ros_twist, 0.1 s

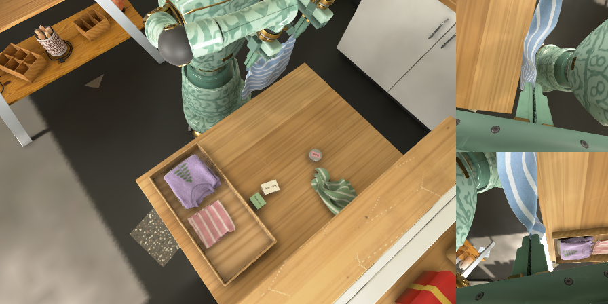R 398 -89 290, -15 -31 -94, 99 1 -16, 2. L 402 113 292, -15 -34 -93, -99 -1 16, 2. Base. Camera 813 -491 1011, -28 20 -94, 61 79 -1

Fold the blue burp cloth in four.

right_twist: {linear: {x: -0.068, y: -0.004, z: -0.023}, angular: {x: -0.08, y: 0.08, z: -0.01}}
right_gripper: {position: 0.001}
left_twist: {linear: {x: -0.060, y: 0.006, z: -0.023}, angular: {x: 0.06, y: 0.15, z: 0.03}}
left_gripper: {position: 0.001}
cmd_vel: {linear: {x: 0.000, y: 0.000}, angular: {z: 0.00}}
